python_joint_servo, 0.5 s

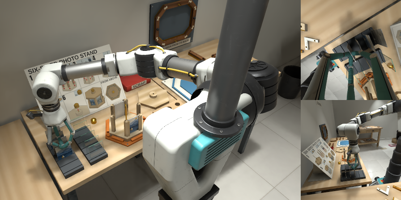R joints 74 2 -89 61 -103 83 -59, 537 135 93, -2 0 -100, 47 -88 -1, 0, tips 0 -5 199, 6 4 199, -4 3 199. Torso joints 457. Camera -220 324 937, 59 -49 -64, -62 -78 3
arm.servo_j([1.293, 0.038, -1.558, 1.060, -1.801, 1.447, -1.025])
arm.gripper.move(0.000)
arm.move_thumb(0.000, -0.005, 0.199)
arm.move_index(0.006, 0.004, 0.199)
arm.move_middle(-0.004, 0.003, 0.199)
torso.move(0.457)

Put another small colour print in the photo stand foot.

arm.servo_j([1.363, 0.053, -1.515, 1.113, -1.763, 1.533, -0.794])
arm.gripper.move(0.017)
arm.move_thumb(0.000, 0.010, 0.192)
arm.move_index(-0.015, -0.009, 0.189)
arm.move_middle(0.015, -0.008, 0.189)
